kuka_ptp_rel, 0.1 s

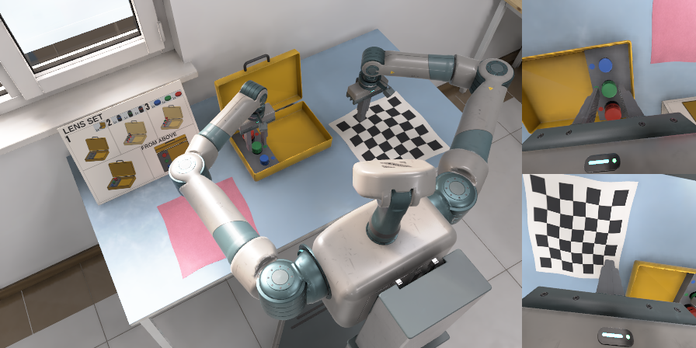R joints 94 60 -95 111 -89 88 -130, 556 -359 128, 0 0 -100, 0 100 0, 0. L joints 81 11 -84 76 81 -92 64, 671 -4 68, 0 0 -100, 1 100 0, 46. Torso joints 650. Base. Camera -233 425 1432, 49 -24 -84, -48 -88 -3

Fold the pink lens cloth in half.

R: GRIP(0.4)
L: PTP_REL {A1 0.36, A2 0.03, A3 0.26, A4 0.21, A5 0.27, A6 -0.43, A7 0.16}
